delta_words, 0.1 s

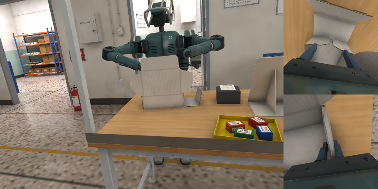R -19 383 1168, -6 92 -38, -99 -2 10, 21. L 205 326 1136, -10 99 1, -12 0 -99, 85. Base. Camera 414, -3 28 96, 99 11 0

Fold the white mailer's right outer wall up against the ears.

R left 2 down 7 tipaway 1 tipleft 1 close 10 L right 1 down 18 away 3 tipaway 0 open 1 B500500500
